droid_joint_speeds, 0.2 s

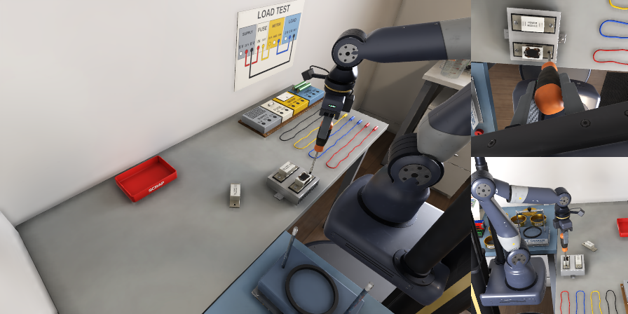R joints -18 -8 114 0 74 -3, 281 69 218, 0 0 -100, 35 -94 0, 29. Torso joints 451. Base. Camera 51 693 637, 50 -57 -65, -72 -69 5

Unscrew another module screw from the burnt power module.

[0.00, -0.02, 0.01, -0.01, -0.01, -2.12, 1.00, 0.000, 0.000, 0.000, 0.00]
